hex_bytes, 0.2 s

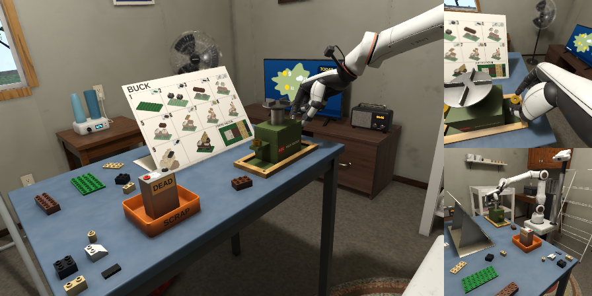R 226 300 932, -48 87 -13, -27 -1 96, 16, tips 20 41 176, 21 94 179, 9 63 91, -14 61 82, -31 58 74. Base. Camera 398, -3 37 93, 100 9 0

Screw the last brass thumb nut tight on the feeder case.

80880C8018E47EF658E1280C7FD8008008008008017F783980E7EF81C7F77FC808800800800
